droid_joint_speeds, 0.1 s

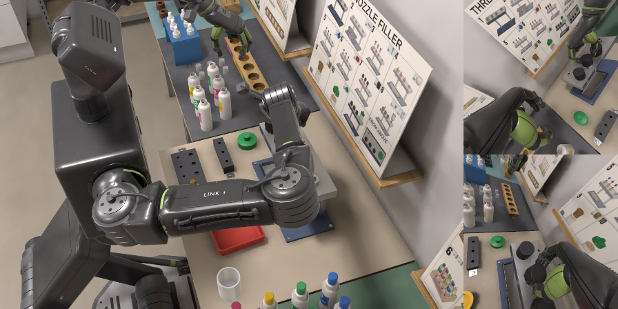R joints 104 23 -101 103 -96 52 -138, 457 46 224, -9 2 -100, 70 71 -5, 33, tips 15 22 124, 24 71 125, 6 70 125, -10 43 55, -22 42 51. L joints 144 83 -120 125 95 -71 24, 393 303 315, -1 0 -100, -94 35 0, 46, tips 16 -16 124, 24 -77 126, 6 -77 125, -10 -40 66, -21 -39 60. Torso joints 389. Base. Camera 126 -814 1151, 15 66 -74, 96 -27 -5

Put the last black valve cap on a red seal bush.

[0.02, -0.02, -0.04, 0.09, -0.19, -0.02, 0.16, 0.81, 0.000, 0.000, 0.000, 0.000, 0.000, 0.000, 0.000, 0.000, 0.000, 0.000, 0.000, 0.000, 0.000, 0.000, 0.000, 0.00, 0.00, 0.00, 0.00, 0.00, 0.00, 0.00, 0.52, 0.000, 0.000, 0.000, 0.000, 0.000, 0.000, 0.000, 0.000, 0.000, 0.000, 0.000, 0.000, 0.000, 0.000, 0.000, 0.000, 0.000, 0.000, 0.00]
